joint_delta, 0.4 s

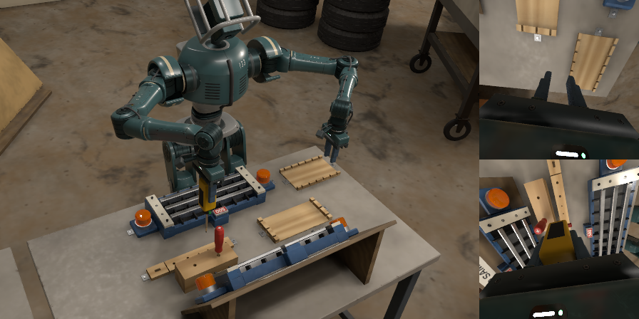R joints 96 47 -81 79 -89 102 -57, 535 -301 285, 2 0 -100, -100 -1 -2, 42. L joints 90 55 -92 103 90 -89 -48, 460 262 183, 0 0 -100, -99 10 0, 30. Torso joints 484. Base. Camera 1508 -858 1296, -65 44 -61, 52 85 7

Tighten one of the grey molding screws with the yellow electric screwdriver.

R493482519680544508704490 L500501500501500500500500 B500500500
